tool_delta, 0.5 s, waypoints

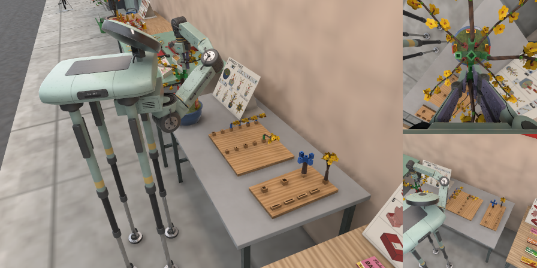R -156 698 1778, 2 100 -5, 43 4 90, 11. Base. Camera 1070, -5 56 83, 100 8 0

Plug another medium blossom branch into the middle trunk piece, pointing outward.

R502504508501498503489 B500500500
